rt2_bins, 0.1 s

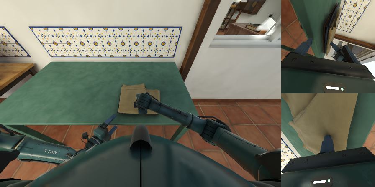R 473 5 858, 50 10 -86, -85 -14 -51, 0. L 355 153 855, 86 -46 -23, 20 -12 97, 99. Base. Head 0 48. Camera 108 0 1382, 67 0 -74, 0 -100 0

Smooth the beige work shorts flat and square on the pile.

0 128 128 130 128 128 128 255 128 128 128 128 128 128 26 128 128 128 128 128
